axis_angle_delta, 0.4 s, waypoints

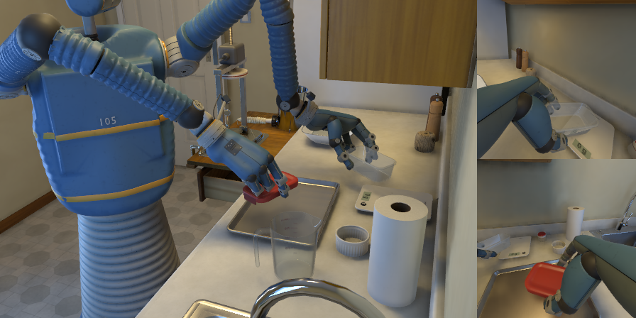R 541 406 1030, -18 47 -86, 94 33 -2, 61, tips 27 16 198, 26 133 199, 11 72 102, -18 69 90. L 472 773 1009, 67 12 -73, 17 -98 -1, 71, tips 26 -25 198, 41 -123 199, 12 -121 199, -19 -69 90. Camera 1627 -82 1653, -86 31 -41, 36 93 -5

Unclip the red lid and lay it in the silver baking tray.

right position: -0.7 2.0 -3.6; rotation: -0.40 -0.23 -0.89 2.6; gripper: 4.6; thumb: 0.0 1.5 -0.1; index: 0.2 -1.6 -0.1; middle: 0.0 0.0 0.0; ring: 0.0 0.0 0.0
left position: -2.0 7.4 -1.6; rotation: 0.04 -0.03 1.00 20.9; gripper: 5.6; thumb: 0.1 -1.5 -0.1; index: -0.1 0.7 -0.1; middle: 0.0 0.6 -0.1; ring: 0.0 0.1 0.0
